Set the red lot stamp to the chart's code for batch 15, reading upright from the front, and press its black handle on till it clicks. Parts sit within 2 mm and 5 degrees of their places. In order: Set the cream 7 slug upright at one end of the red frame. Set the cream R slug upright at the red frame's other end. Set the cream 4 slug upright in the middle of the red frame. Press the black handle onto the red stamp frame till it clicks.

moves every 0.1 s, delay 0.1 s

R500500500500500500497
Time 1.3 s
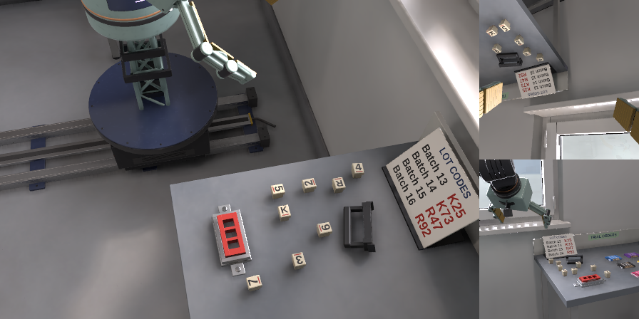C556 R513644409577562485527489595176e441479455

R500502494
R500506485499500501473
R499511471495500504500
R498515459491500508460
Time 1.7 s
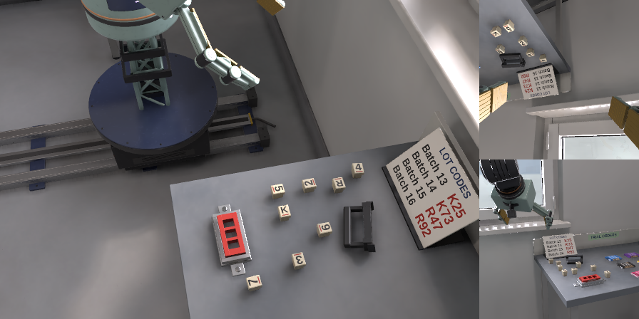C556 R513646404576563485527490596158e441480453

R498516455489499512472
R499516458488499515462
R499513463488499516500
R498511466488499517464
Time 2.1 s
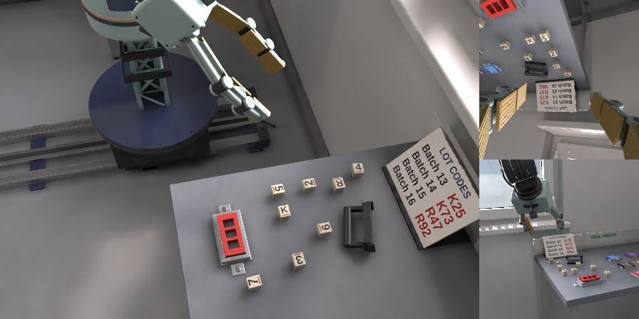C556 R513653386566572477524509597106e445483450

R498511467489499518500
R499511469489499518472
R499511471490498518500
R499510472491498519477
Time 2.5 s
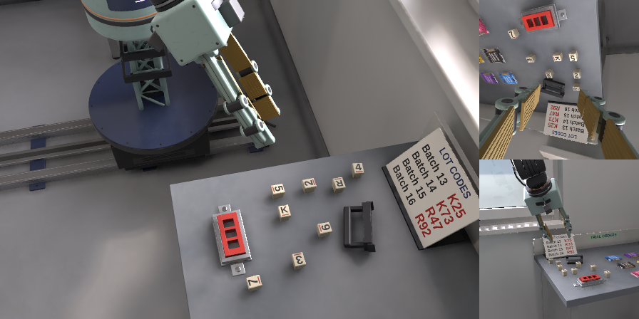C556 R512658372549581468515528595061e452484450

R499509472492498519500
R499509472493498520486
R499509472494498520500
R500508472495498520500
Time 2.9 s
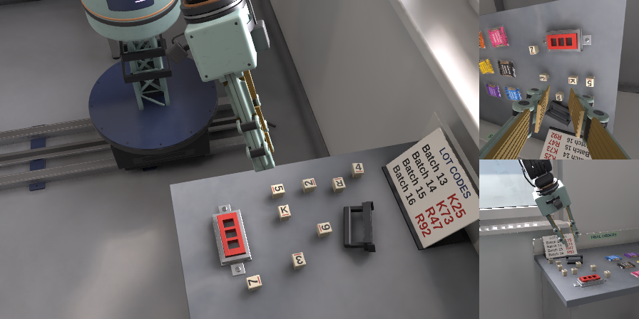C556 R511664361528588462501540592035e462487449

R499507471496499520500
R500506471498499520500
R500508472499499520500
R499510472499499521500
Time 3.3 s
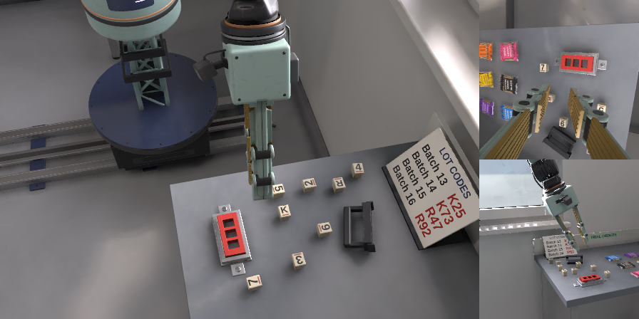C556 R511668350504591459486541590035e473494446

R499511473500499521500
R499512473501500520500
R499513474502500520500
R499515474504501520500
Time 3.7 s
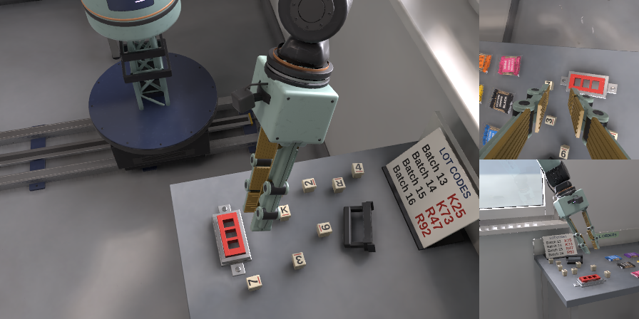C556 R510674338479590462474532591035e486507438

R499517474506502519500
R499519475507503517500
R499520477507503515500
R499522478507503513500
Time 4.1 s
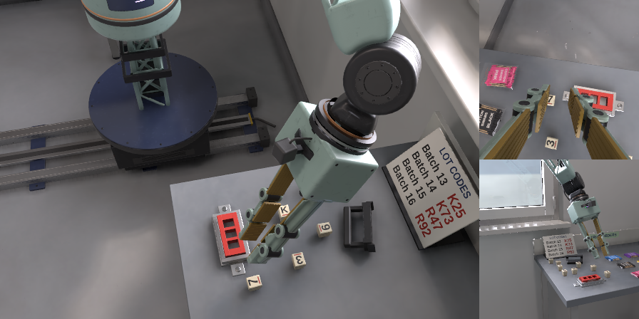C556 R510681327455586474471513595035e497529427

R499523482507503510500
R498522489505502507500
R498517495502501504500
R500508498
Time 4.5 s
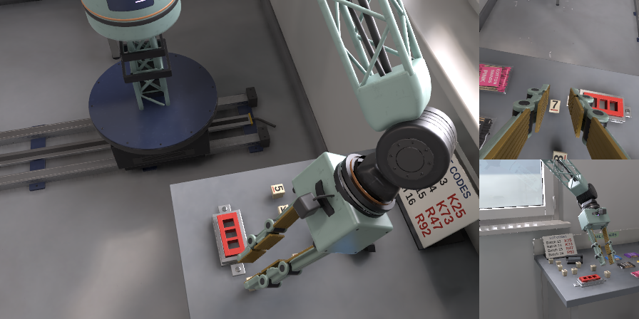C556 R510690321444582486474499597035e504554416

hold
hold
R500501500
hold
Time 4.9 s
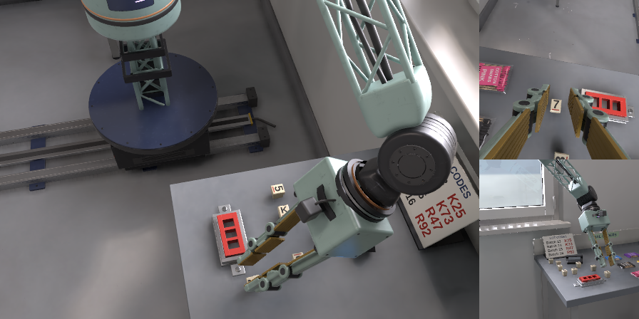C556 R510691321443581485474500597035e504557415

hold
R500506500
R501514499
R501519498
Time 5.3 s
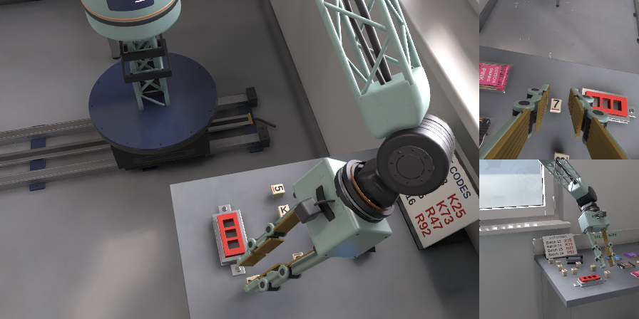C556 R510693321443581485474500597035e505557415

R501518499
R501511500
R500505500500499500500
hold
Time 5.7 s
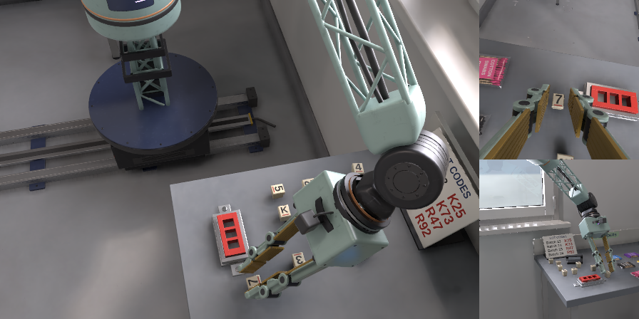C556 R511699320443581485474500597035e506563414

R500500500500500500481
hold
hold
hold
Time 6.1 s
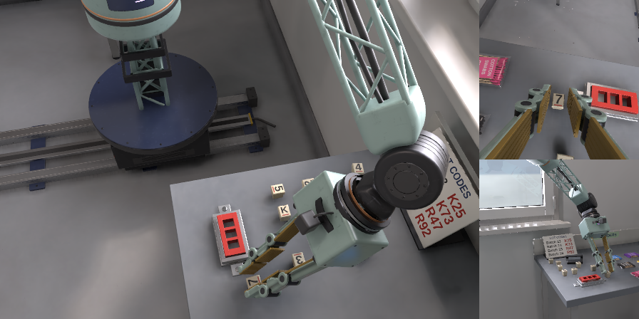C556 R510699320443581485474499596025e506563414

R500500500500500500493
hold
hold
hold
R500491500500499500500
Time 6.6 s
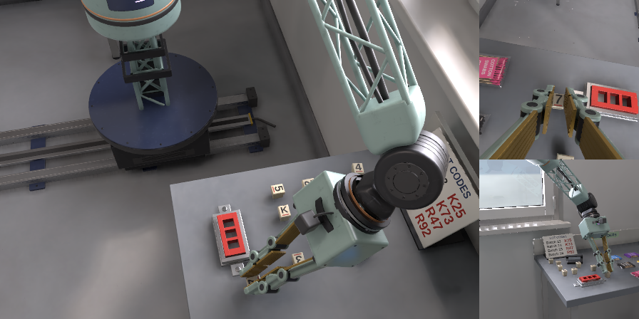C556 R510699320443581485474499596019e506563414

R500482500500497500500
R499479502500492500500
R498483502501486501500
R498487503502483502500
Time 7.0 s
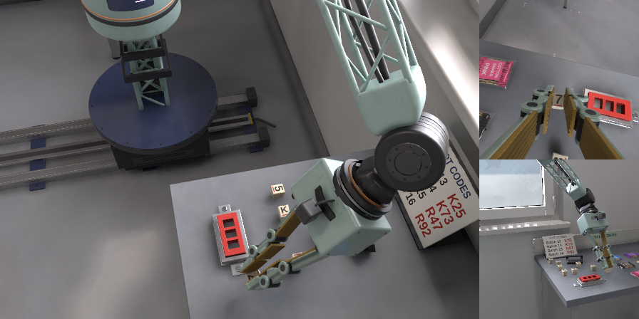C556 R510693320444580480465499594019e505556416

R498490503502482502500
R498492503503481502500
R498493503503481501500
R498494503503482501500
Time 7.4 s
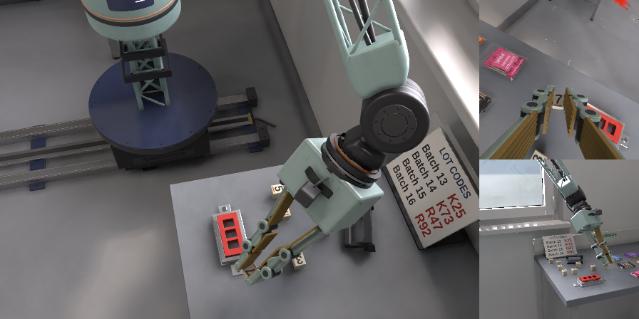C556 R509689322449580467440495580019e503544422

R498495504503482501500
R498495504504482501500
R498495503504481500500
R497497503504482500500
